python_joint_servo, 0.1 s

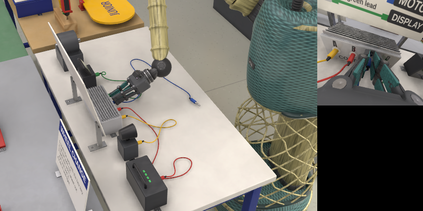R joints 119 22 41 121 14 60 128, 793 -8 63, 89 20 -41, 22 -98 0, 13. Torso joints 575. Camera 967 1432 1313, -18 -72 -67, -97 23 2
arm.servo_j([2.076, 0.392, 0.718, 2.115, 0.246, 1.048, 2.239])
arm.gripper.move(0.013)
torso.move(0.575)

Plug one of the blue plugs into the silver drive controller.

arm.servo_j([2.076, 0.395, 0.717, 2.119, 0.243, 1.054, 2.240])
arm.gripper.move(0.000)
